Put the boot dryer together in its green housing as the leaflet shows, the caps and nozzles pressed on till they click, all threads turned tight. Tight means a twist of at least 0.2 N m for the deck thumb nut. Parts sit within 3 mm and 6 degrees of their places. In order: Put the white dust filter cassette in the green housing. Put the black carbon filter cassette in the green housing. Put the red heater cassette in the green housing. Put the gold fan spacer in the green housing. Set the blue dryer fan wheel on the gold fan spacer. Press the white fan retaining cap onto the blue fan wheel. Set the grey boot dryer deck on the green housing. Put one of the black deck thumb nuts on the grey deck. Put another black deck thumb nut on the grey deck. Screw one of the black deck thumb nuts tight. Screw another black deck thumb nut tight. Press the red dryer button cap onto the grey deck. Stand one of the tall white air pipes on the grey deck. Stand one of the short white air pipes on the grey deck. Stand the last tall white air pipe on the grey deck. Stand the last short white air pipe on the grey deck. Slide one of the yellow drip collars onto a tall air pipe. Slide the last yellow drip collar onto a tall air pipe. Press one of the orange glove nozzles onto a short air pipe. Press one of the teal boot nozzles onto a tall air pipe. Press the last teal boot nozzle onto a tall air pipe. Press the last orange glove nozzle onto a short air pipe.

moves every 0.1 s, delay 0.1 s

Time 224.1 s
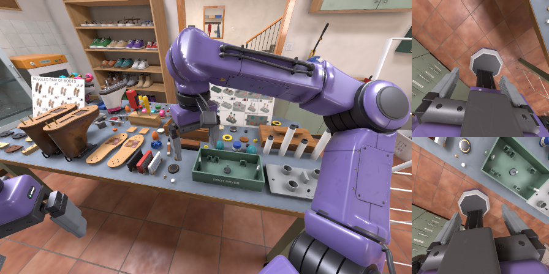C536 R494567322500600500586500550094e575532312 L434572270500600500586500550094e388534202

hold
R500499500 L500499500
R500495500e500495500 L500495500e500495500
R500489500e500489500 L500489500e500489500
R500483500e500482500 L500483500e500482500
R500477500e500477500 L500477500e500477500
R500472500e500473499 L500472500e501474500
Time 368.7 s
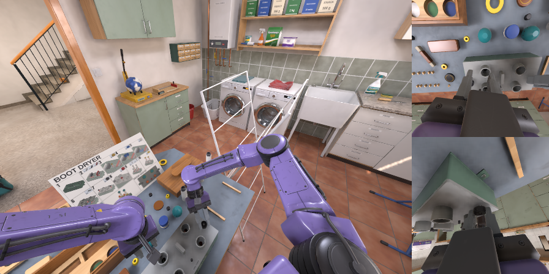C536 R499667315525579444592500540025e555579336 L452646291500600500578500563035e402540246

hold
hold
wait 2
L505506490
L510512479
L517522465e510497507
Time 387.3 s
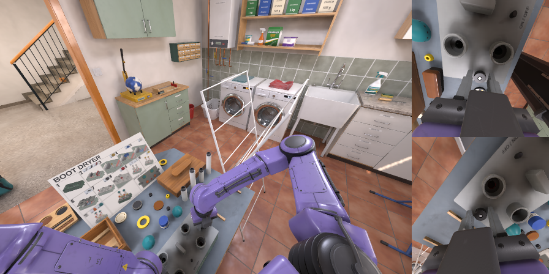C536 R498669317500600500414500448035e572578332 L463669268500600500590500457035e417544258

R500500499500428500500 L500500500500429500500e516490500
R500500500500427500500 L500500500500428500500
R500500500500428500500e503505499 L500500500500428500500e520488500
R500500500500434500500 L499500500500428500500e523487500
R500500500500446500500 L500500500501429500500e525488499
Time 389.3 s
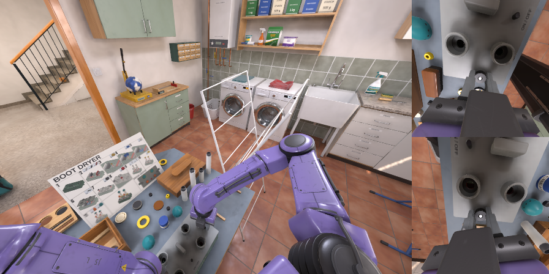C536 R498669317500600500412500548025e572576333 L463668268500600500568500427025e414546258

R500500501500568500500e498497500 L501500499500572500500e487511499
R500500501500568500500 L501500499500572500500
R500500501500568500500e499497500 L501500499500572500500e489511499
R500500500500568500500 L501500499500572500500
R500500500500568500500e498497500 L501500499500572500500e488511498
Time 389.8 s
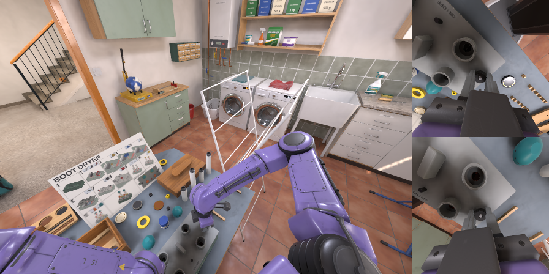C536 R498669317500600500481500598025e571575333 L463669268500600500482500402025e410550258

R500500500500568500500 L501500499500572500500
R500500500500568500500e498497500 L501500499500572500500e490510498
R500500500500567500500 L501500499500572500500
R500500500500567500500e498497500 L501500499500572500500e491510498
R500500500500568500500 L501500499500571500500
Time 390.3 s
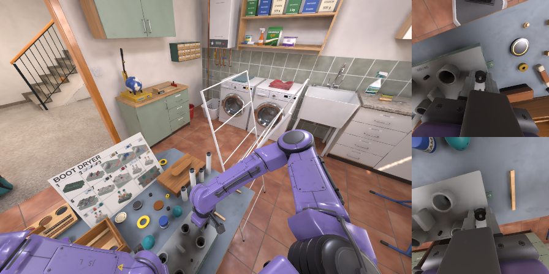C536 R498669317500600500577500564025e570573333 L463668268500600500403500475025e405554257

R500500500500568500500e498496500 L501500499500572500500e491510498
R500500500500568500500 L501500499499572500500
R500500500500567500500e497497500 L500500499499572500500
R500500500500561500500 L500500499499572500500
R500500500500553500500 L500500499499570500500e493509498
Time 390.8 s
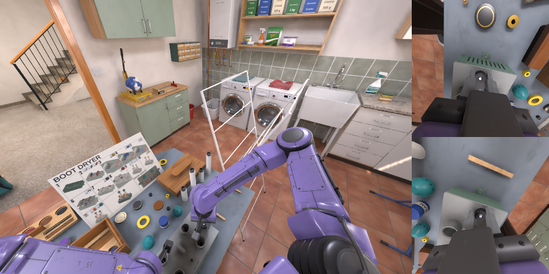C536 R498669317500600500598500482025e569571333 L463668268500600501422500563025e402557256

R500500500500535500500 L500500499499565500500
L500500499499555500500
L500500499499537500500
hold
L500500499499507500500
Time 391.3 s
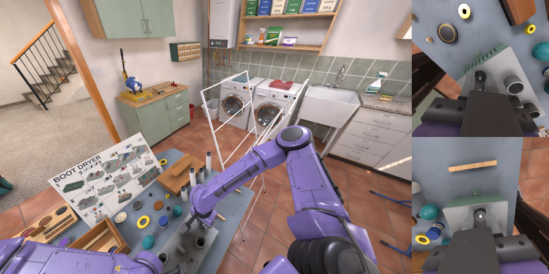C536 R498669317500600500584500446025e568570333 L463669268500600501490499600025e400559255

hold
hold
hold
R500500500500484500510e503504500 L500500499500484500510e500501500
R500500500500467500500 L500500499500467500500
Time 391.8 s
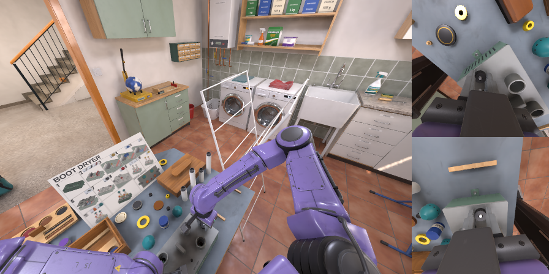C536 R498669317500600500586500448034e568570333 L463669268500600500490500600035e400560255

R500500500500448500500e504506500 L500500500500448500500e503497501
R500500500500437500500 L500500500500437500500
R500500500500431500500e504506500 L500500500500431500500e506494502
R500500500500428500500 L500500500500429500500
R500500500500427500500e504506500 L500500500500429500500e506493502
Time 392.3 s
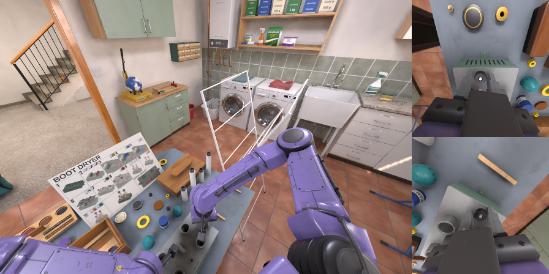C536 R498669317500600500598500521035e569571333 L463669268500600500425500566035e402558256

R500499500500427500500 L500500500500429500500
R500499500500427500500e504506500 L500500500500428500500e507492502
R500500500500428500500 L500500500500428500500
R500500499500428500500e503507500 L500500500500428500500e506493501
R500500500501427500500 L500500500500428500500
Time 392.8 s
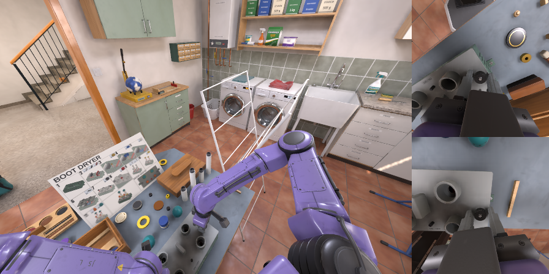C536 R498669317500600500531500595035e570574333 L463669268500600500405500469035e405555257

R500500500501427500500e503506500 L500500500500428500500e508492501
R500500500500427500500 L500500499500428501500e510491502
R500500499500428500500 L500499499500428501500
R500500500500428500500e502504500 L500499500500429501500e511491502
R500500500500427500500 L500500500501429500500
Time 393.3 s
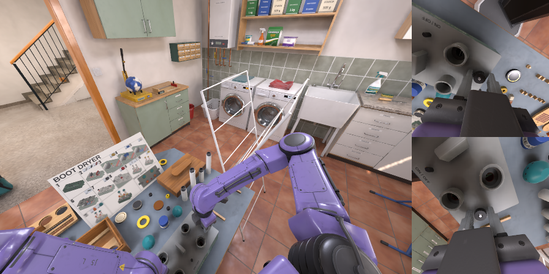C536 R498669317500600500433500574035e572576333 L463668268500600500478500402035e409551257

R500500500500427500500e502505500 L500500500501428500500e510492502
R500500500500427500500 L500500500501428500500
R500500500500428500500e503505500 L500500500500428500500
R500500500501427500500 L500500500500428500500e513490501
R500500500501427500500 L500500500500428500500
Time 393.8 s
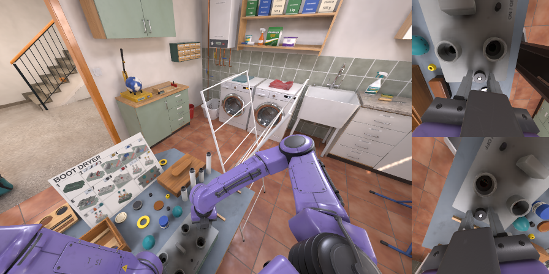C536 R498670317500600500405500469035e572578333 L463669268500600500579500439035e415546259

R500500500500427501500 L500500500500428500500e514491499
R500499500500428500500 L500500499500428500500
R500499500500428500500e503504499 L500500500501429500500e516489500
R500500500500429500500 L500500500501429500500
R500500500500434500500 L500500500501428500500e519489500
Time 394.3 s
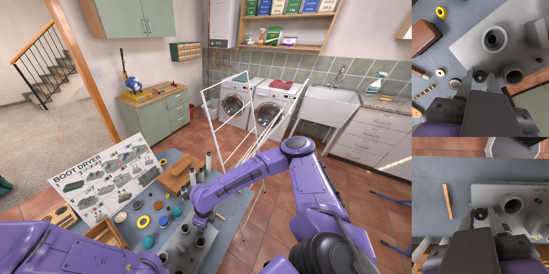C536 R498669317500600500469500405035e573579332 L463669268500600500596500527035e421542259

R500500500500446500500 L500500500500429500500
R500500500500477500500 L500500500500435500500
R500500499500511500464e501501500 L500500500500447500500e520490499
R500500499500541500500 L500500499500479500500
R500500500500557500500 L499500500500514500465
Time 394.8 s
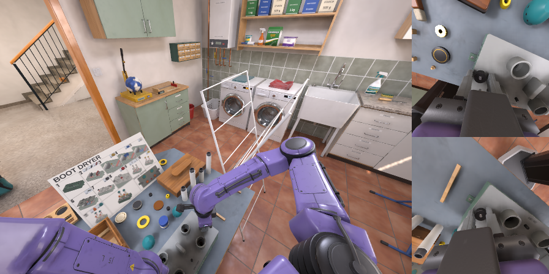C536 R498669317500600500503500400025e573580332 L463669268500600500536500593035e430537258

R500500500500565500500e499497500 L499500500500544499500e480508501
R500500500500567500500 L499500499500561500500e474512501
R500500500500568500500 L499500499500569500500
R500500500500568500500e499497500 L500500500500572500500e476513500
R500500500500568500500 L500500500500572500500
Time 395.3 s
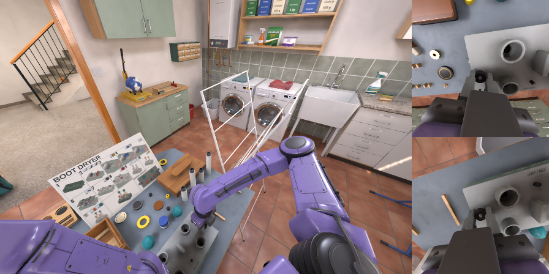C536 R498669317500600500421500439025e573578332 L463669268500600500591500540025e422541259

R500500500500568500500e499497500 L500500500499572500500e479513499
R500500500500568500500 L500500500499572500500
R500500500500568500500e499498500 L500500500499572500500e482513499
R500500500500568500500 L501500500500572500500
R500500500500568500500 L501500500500572500500e485511499
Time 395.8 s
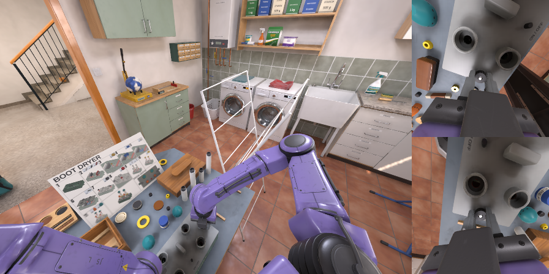C536 R498669317500600500405500532025e572577333 L463669268500600500581500442025e415546258

R500500500500568500500 L501500500500572500500
R500500500500568500500e499497500 L501500499500572500500e488511499
R500500500500568500500 L501500499500572500500
R500500500500568500500e499498500 L501500499500572500500e489511499
R500500500500567500500 L501500499499571500500
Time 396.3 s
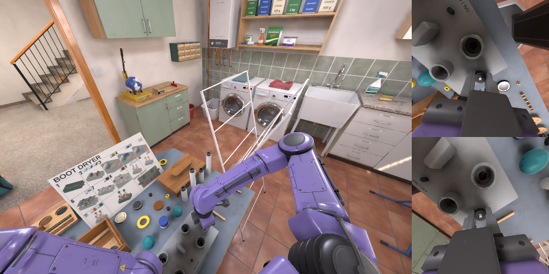C536 R498669316500600500473500596025e571575333 L463669268500600500492500400025e409550258

R500500500500567500500e499497500 L501500499499571500500e489511498
R500500500500568500500 L501500499499572500500
R500500500500568500500e498497500 L501500498499572500500e490510498
R500500500500568500500 L501500498499572500500
R500500500500568500500e498497500 L501500498499572500500e492509499
